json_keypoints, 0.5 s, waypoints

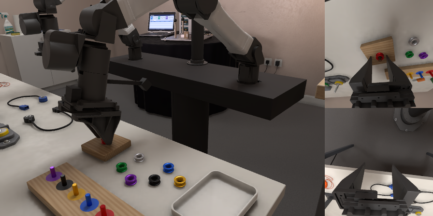R 399 -303 81, 0 -7 -100, -9 99 -7, 75. L 565 234 32, 26 -2 -96, 3 100 -1, 40. Camera 813 703 308, -62 -68 -38, -73 69 -4
{"right": {"points": [399.3, -294.5, 200.8, 403.3, -350.6, 84.6, 395.2, -256.2, 77.6]}, "left": {"points": [533.1, 236.3, 148.0, 565.5, 263.9, 31.9, 563.8, 204.1, 32.6]}}

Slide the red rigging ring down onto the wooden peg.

{"right": {"points": [399.2, -294.7, 200.8, 403.3, -350.8, 84.6, 395.2, -256.4, 77.6]}, "left": {"points": [514.3, 238.8, 213.2, 549.7, 271.8, 97.9, 547.8, 201.6, 98.7]}}
